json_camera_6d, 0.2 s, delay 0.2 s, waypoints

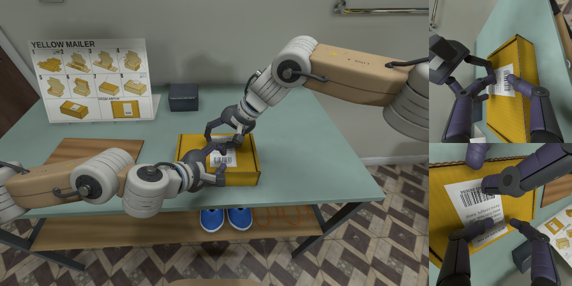R 7 -3 579, -49 51 71, -85 -47 -25, 28, tips 0 -21 144, 0 24 146. L 21 45 507, 57 -14 81, 1 99 16, 20, tips 0 19 146, 0 -17 147. Base. Head 0 47. Camera 519, 0 -68 -73
{"right": {"position": [0.007, -0.003, 0.579], "rotation": [-0.208, 0.723, -0.659, -0.847, -0.470, -0.248], "gripper": 0.028, "thumb": [0.000, -0.021, 0.144], "index": [0.000, 0.024, 0.146]}, "left": {"position": [0.021, 0.045, 0.507], "rotation": [0.823, 0.086, -0.562, 0.008, 0.987, 0.164], "gripper": 0.020, "thumb": [0.000, 0.019, 0.146], "index": [0.000, -0.017, 0.147]}, "base": [0.000, 0.000, 0.000], "head": [-0.001, 0.822]}

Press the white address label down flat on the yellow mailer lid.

{"right": {"position": [0.008, 0.009, 0.589], "rotation": [-0.212, 0.716, -0.665, -0.846, -0.476, -0.243], "gripper": 0.062, "thumb": [0.000, -0.055, 0.149], "index": [0.000, 0.023, 0.146]}, "left": {"position": [0.021, 0.046, 0.505], "rotation": [0.822, 0.090, -0.562, 0.006, 0.986, 0.166], "gripper": 0.021, "thumb": [0.000, 0.020, 0.147], "index": [0.000, -0.017, 0.147]}, "base": [0.000, 0.000, 0.000], "head": [0.013, 0.819]}
